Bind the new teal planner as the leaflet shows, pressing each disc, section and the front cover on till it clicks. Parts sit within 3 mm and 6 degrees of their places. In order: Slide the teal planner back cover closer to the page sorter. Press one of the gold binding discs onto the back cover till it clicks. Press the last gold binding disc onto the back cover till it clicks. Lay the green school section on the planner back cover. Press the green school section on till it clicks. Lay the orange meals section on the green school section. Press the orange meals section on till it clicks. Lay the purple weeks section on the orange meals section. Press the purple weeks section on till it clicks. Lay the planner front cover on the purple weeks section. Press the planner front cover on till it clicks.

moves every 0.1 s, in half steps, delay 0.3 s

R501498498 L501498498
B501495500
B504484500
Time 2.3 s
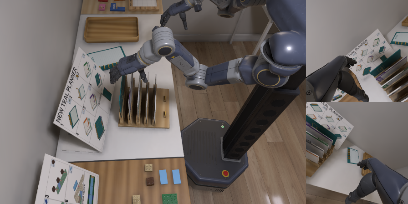C556 R535692496500600500401500512096t515488623i521606624m504606625r487607622l472604602e609688533 L485676396500600500599500488096t515512623i521394624m504394625r487393622l472396602e554685407

R503500502 L503500502 B507470500
B510458500
B511453500
B510455499
B508463499
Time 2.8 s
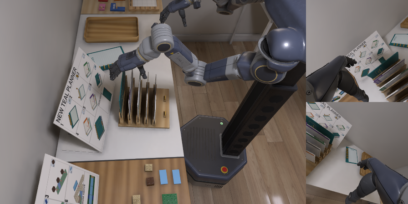C556 R534691503500600501401500512096t515488623i521606624m504606625r487607622l472604602e608688540 L484677404500600501599500488096t515512623i521394624m504394625r487393622l472396602e553685414

B506476500
B502491500
hold
hold
hold
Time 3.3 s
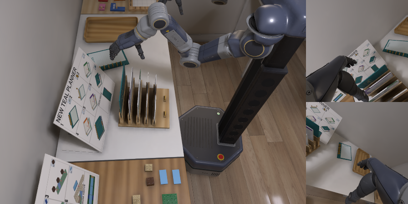C556 R532692526500600499401500512096t515488623i521606624m504606625r487607622l472604602e605688562 L482676427500600499599500488096t515512623i521394624m504394625r487393622l472396602e550685436

hold
hold
hold
hold
hold
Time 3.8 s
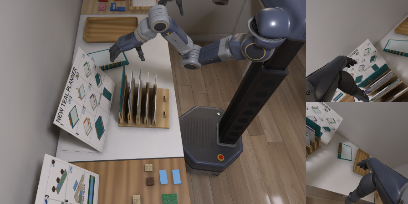C556 R532692524500600500401500512096t515488623i521606624m504606625r487607622l472604602e606688562 L482676425500600500599500488096t515512623i521394624m504394625r487393622l472396602e551685436

R502500497 L503500495
R503508499e497510501 L503508499e500510500
R503524499e497524501 L502524501e500524500
R501538498e500538500 L500538500e500538500
R501548498e505546496 L501548498e504546498
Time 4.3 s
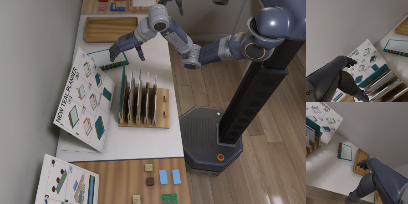C556 R532692524500600500401500512096t515488623i521606624m504606625r487607622l472604602e606688562 L482677425500600500599500488096t515512623i521394624m504394625r487393622l472396602e551685436

R501548498e506548494 L502550497e505548499
R501544498e504544498 L502546497e503544499
R504540498e500540500 L504540498e500540500
R503538499e497540501 L503538499e498540499
R501538498e496540502 L501536498e497538501
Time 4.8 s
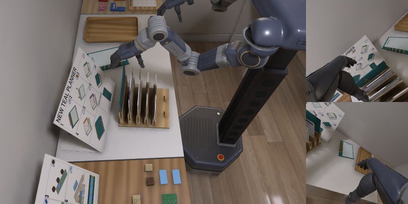C556 R532704525500600500401500512096t515488623i521606624m504606625r487607622l472604602e607699561 L482689425500600500599500488096t515512623i521394624m504394625r487393622l472396602e552696436

R501536498e495538504 L501536498e497538501
R502528497e489532507 L503530499e493534503
R502514497e489520507 L504514498e492520502
L502502497
hold
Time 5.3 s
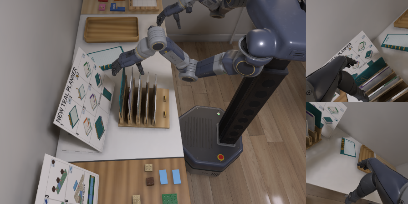C556 R532715525500600500401500512096t515488623i521606624m504606625r487607622l472604602e607710561 L482700426500600500599500488096t515512623i521394624m504394625r487393622l472396602e551707436

hold
R503500499
hold
hold
Ri501500500r500487501l500497502
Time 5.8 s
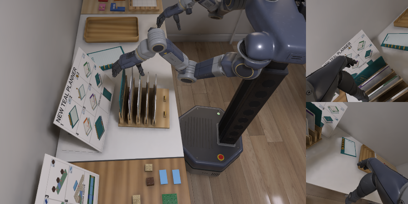C556 R532716524500600500401500512096t515488623i521606624m504606625r487607622l472604602e605712562 L482700425500600500599500488096t515512623i521394624m504394625r487393622l472396602e551709436

Ri502500500m501500500r500460494l502476507
Ri502500500m502500500r502439468l506444494
Rm502500500r503450451l507440465
Rr502476457l504463454
Rr501495479l501492468
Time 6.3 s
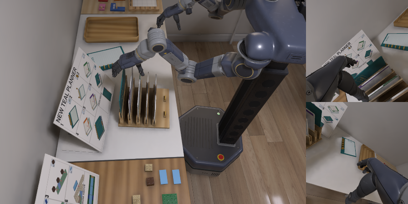C556 R532716525500600500401500512096t515488623i522605624m504606625r487589622l472597606e606712562 L482701425500600500599500488096t515512623i521394624m504394625r487393622l472396602e551709436

Rl500501486
R501500498t500501501i501497501m500498500r500501495l501501494
R485508493500496500500t500510501i500487501m500490500r500501495 L494496468
R466516486500492500500t500512501i500486501m500488500 L485490425
R452522482500490500500t500515501i500489500m500488500 L477486399499498502500
